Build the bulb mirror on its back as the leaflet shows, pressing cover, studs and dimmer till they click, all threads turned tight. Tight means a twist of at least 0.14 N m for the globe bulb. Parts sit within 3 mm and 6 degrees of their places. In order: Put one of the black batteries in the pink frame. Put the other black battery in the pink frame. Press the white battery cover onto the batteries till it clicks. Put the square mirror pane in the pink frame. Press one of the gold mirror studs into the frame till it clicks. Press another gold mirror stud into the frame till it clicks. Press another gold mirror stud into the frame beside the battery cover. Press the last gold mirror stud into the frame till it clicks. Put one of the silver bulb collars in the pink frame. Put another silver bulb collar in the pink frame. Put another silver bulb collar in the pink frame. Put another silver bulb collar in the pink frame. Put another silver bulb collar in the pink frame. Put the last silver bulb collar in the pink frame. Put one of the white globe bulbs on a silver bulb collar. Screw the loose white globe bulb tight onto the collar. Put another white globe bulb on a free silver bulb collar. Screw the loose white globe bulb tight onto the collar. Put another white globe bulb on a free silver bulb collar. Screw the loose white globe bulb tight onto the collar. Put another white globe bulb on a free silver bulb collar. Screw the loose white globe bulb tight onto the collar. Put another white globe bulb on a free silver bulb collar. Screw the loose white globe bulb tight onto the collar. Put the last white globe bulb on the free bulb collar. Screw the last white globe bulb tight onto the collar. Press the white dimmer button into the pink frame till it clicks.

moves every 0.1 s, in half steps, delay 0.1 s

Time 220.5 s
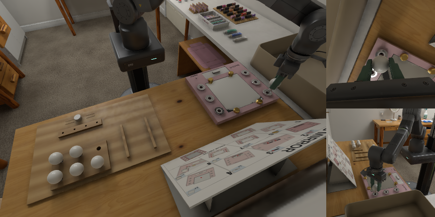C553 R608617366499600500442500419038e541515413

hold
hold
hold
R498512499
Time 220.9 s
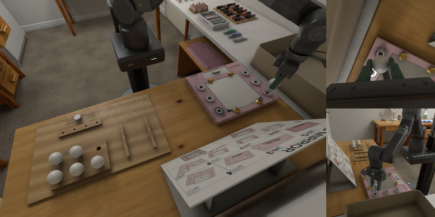C553 R607617366500600500442500419038e540514412

R498524499
R497524501
R497516501
R497512501
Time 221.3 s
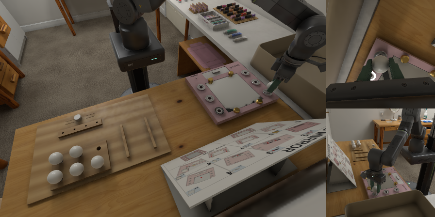C553 R607622365499600500442500419038e541517412

R497512501500506500500
R497506501500546500500
R497500501500588500500
R497500501501606498500
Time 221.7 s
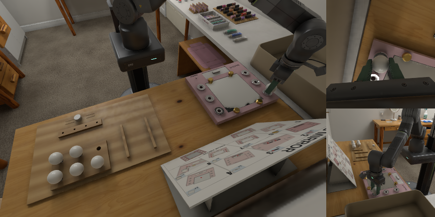C553 R607624365499600500424500435038e542518412

R497500501501608498500
R497500501500610500500
R497500501500610500500
R497500501500608500500
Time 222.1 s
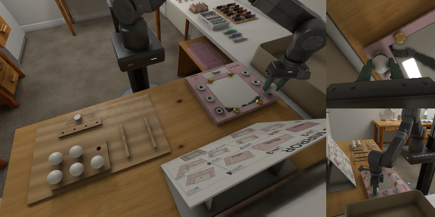C553 R608624365500600500401500513038e542518411

R497500501500610500500
R497500501500610500500
R497500501500610500500
R497500501498610499500
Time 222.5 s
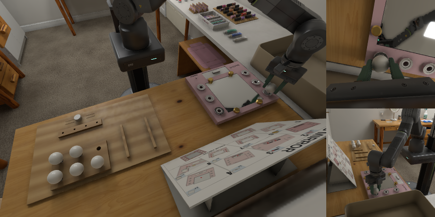C553 R608624365500600501443500582038e542518411

R497500501500608500500
R497500501500608500500
R497500501500610500500
R497500501500610500500
